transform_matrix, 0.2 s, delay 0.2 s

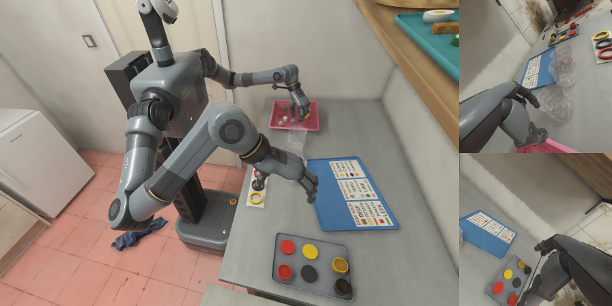R 500 -362 364, 1 1 -100, 100 8 1, 96, tips 17 -13 122, 29 106 123, 6 107 125, -18 107 121. L 535 255 137, 1 0 -100, -69 73 -1, 26, tips 17 -17 123, 26 -76 125, 6 -44 74, -13 -40 66. Base. Camera 503 -676 780, -27 67 -69, 96 25 -13
right matrix: -0.085 0.996 0.009 0.500 0.996 0.085 0.006 -0.362 0.005 0.010 -1.000 0.364; gripper: 0.096; thumb: 0.017 -0.013 0.122; index: 0.029 0.106 0.123; middle: 0.006 0.107 0.125; ring: -0.018 0.107 0.121
left matrix: -0.728 -0.686 0.005 0.535 -0.686 0.728 -0.004 0.255 -0.001 -0.007 -1.000 0.137; gripper: 0.026; thumb: 0.017 -0.017 0.123; index: 0.026 -0.076 0.125; middle: 0.006 -0.044 0.074; ring: -0.013 -0.040 0.066
base: 0.000 0.000 0.000

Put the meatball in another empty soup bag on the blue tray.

right matrix: -0.085 0.996 0.010 0.500 0.996 0.085 0.005 -0.362 0.004 0.010 -1.000 0.364
left matrix: -0.642 -0.767 0.000 0.528 -0.767 0.642 -0.001 0.363 0.001 -0.001 -1.000 0.103; gripper: 0.025
